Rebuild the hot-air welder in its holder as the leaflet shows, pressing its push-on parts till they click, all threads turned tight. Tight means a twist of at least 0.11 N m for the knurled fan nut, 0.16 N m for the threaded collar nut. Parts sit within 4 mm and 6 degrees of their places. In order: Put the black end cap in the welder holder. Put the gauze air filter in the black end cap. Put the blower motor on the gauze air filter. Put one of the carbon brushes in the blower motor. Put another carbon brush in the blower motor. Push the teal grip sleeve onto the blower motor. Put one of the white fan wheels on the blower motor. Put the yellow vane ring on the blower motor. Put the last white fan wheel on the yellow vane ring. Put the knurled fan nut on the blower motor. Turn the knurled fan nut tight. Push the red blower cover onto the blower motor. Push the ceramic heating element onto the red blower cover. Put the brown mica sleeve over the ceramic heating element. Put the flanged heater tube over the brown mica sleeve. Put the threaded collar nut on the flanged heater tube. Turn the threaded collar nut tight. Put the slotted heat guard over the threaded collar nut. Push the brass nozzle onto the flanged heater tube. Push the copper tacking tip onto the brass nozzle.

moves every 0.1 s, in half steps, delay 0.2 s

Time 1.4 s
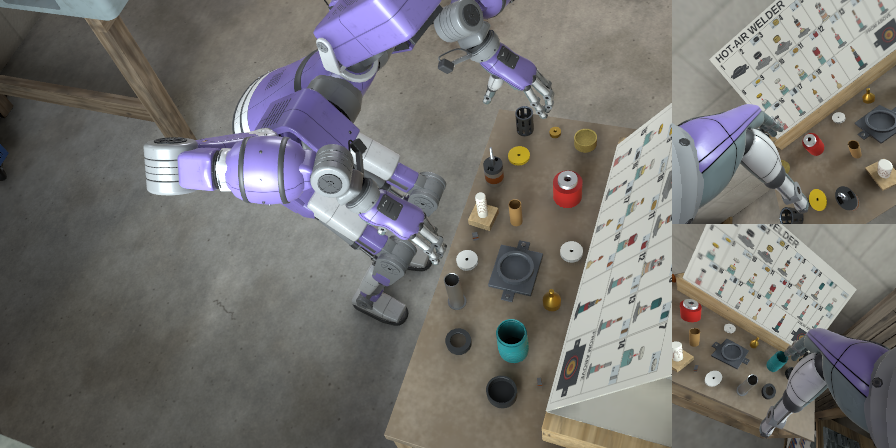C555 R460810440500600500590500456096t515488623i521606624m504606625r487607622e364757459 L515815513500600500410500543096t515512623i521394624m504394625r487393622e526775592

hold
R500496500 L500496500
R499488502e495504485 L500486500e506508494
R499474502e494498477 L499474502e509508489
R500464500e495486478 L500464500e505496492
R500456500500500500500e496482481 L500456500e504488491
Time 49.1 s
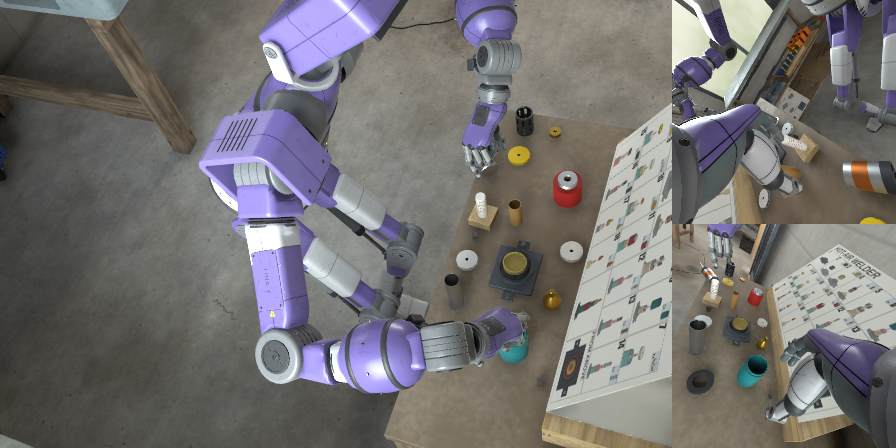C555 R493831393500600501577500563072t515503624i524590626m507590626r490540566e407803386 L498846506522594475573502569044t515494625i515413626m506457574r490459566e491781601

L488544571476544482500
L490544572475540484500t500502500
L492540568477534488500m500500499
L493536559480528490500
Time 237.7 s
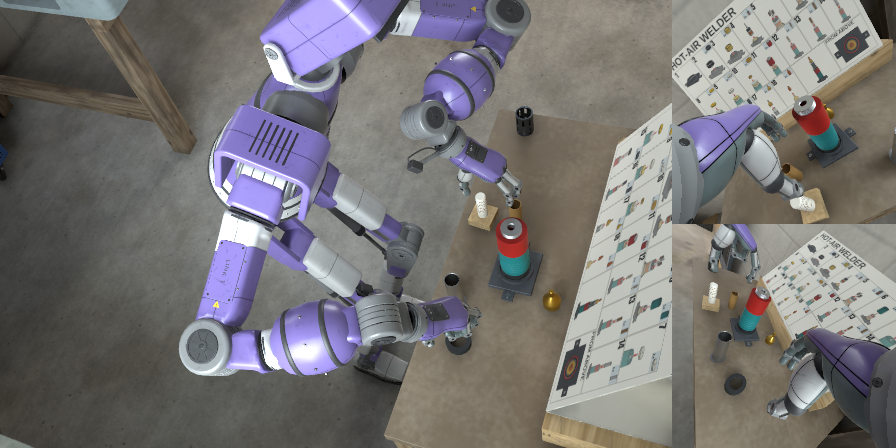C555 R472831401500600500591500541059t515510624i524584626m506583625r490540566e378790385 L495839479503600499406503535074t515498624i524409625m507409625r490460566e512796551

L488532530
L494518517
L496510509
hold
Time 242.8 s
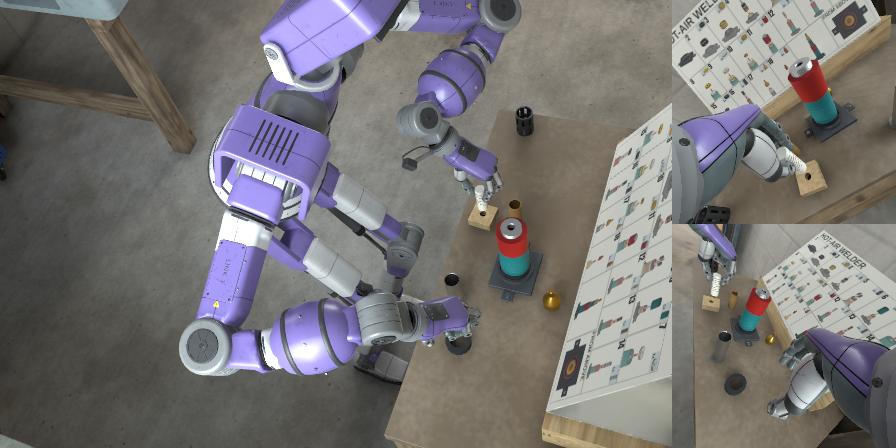C555 R472831401500600500591500541059t515510624i524584626m506583625r490540566e378790385 L494843483503600498408504539014t515470624i524441626m506440625r490457556e512795556

L528396430500524500500e526434455
L527400429500524500500m500506498e521434456
L528402427498524499500e516436456
L526422434498518499500
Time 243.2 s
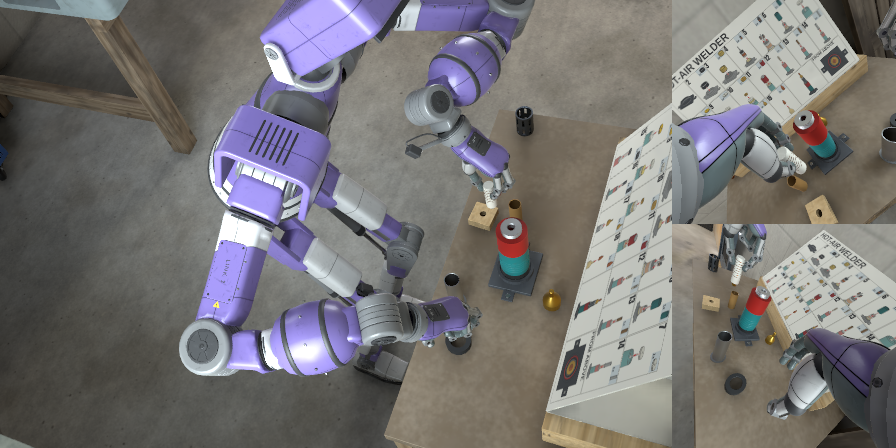C555 R472831401500600500591500541059t515510624i524584626m506583625r490540566e378789385 L500820469503600498416503554014t515470624i525441625m506441624r490457556e518781545

L522442443500512500500
L518474457500508500500
L513502473498506499500
L506512487
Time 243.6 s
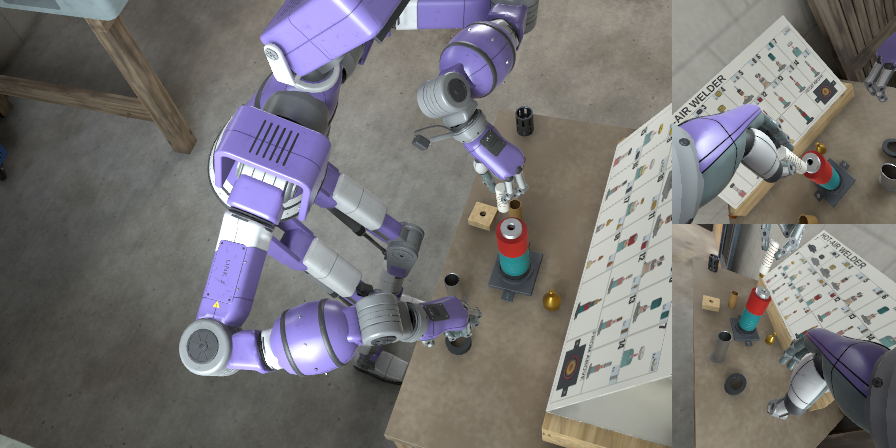C555 R472831401500600500591500541059t515510624i524584626m506583625r490540566e378790385 L505805455503600498423503564014t516470624i525441625m506441625r490457556e519773537

L500510496
L500506500
hold
hold
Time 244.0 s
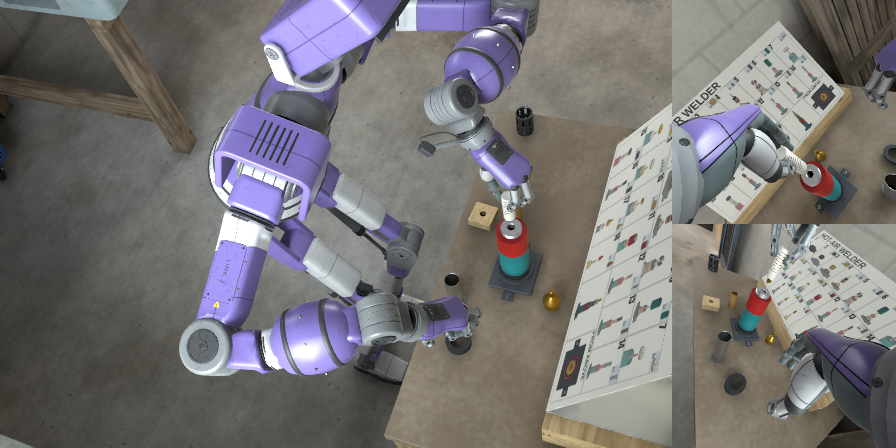C555 R472831401500600500591500541059t515510624i524584626m506583625r490540566e378790385 L506807452503600498424504565014t516470624i525441625m506441625r490457556e519774537

hold
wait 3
L500516500
L502530501499500502500
L502530501
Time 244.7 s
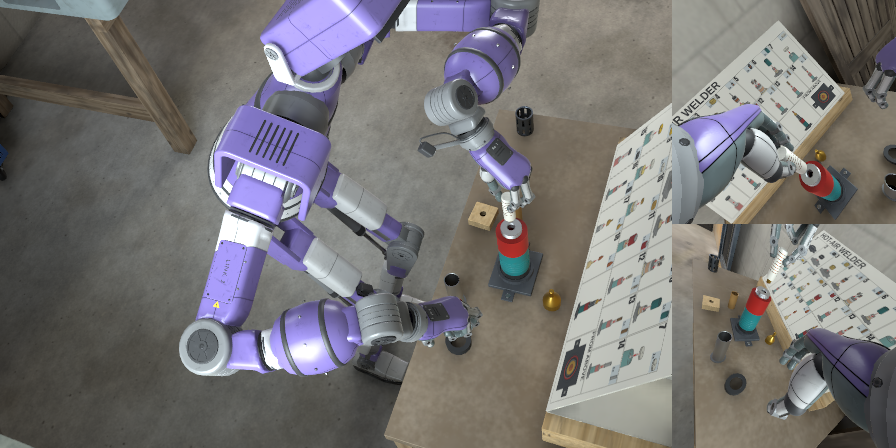C555 R472831401500600500591500541059t515510624i524584626m506583625r490540566e378790385 L506808453503600498424504565014t516470624i525441625m506441625r490457556e519775537

L499524502
L499518502
L500514500
hold
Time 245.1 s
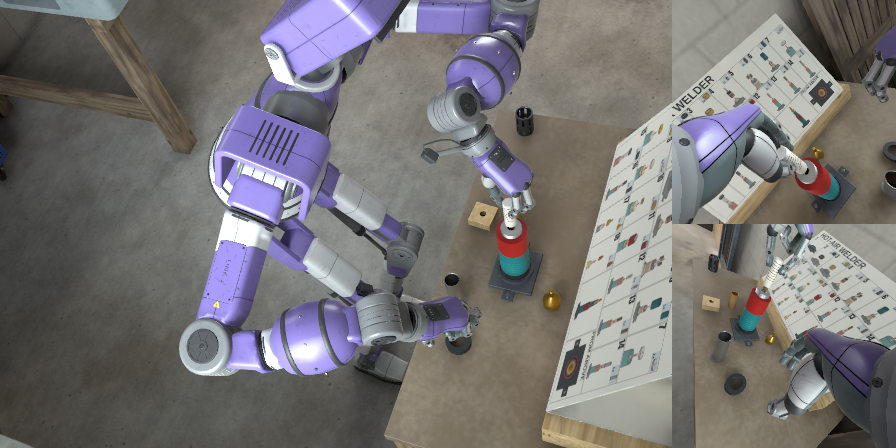C555 R472831401500600500591500541059t515510624i524584626m506583625r490540566e378790385 L506814453502600497424503565014t516470624i525441625m506441625r490457556e518779538

hold
hold
Lt503476491i496515494m499509496
L500500500t504473489i496516493m499510495
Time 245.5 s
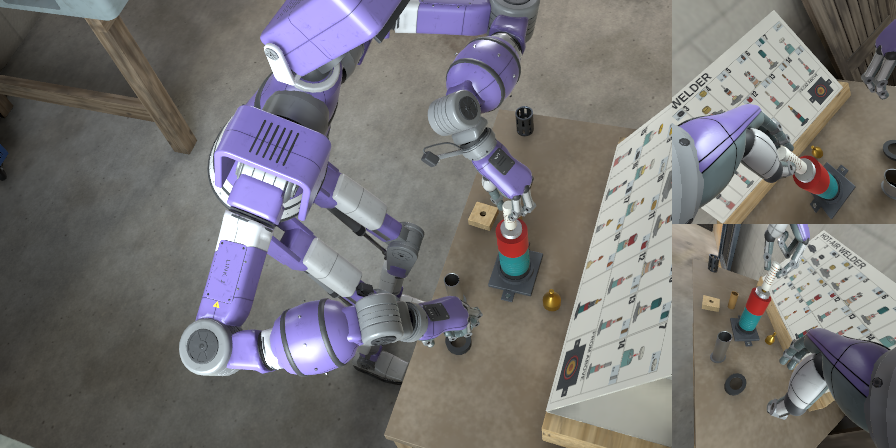C555 R472831401500600500591500541059t515510624i524584626m506583625r490540566e378790385 L506815453502600497424504565014t516470624i525441625m506441625r490457556e518779538

Lt504472489i496518493m499511495
hold
Lm500511495
Lt503473489
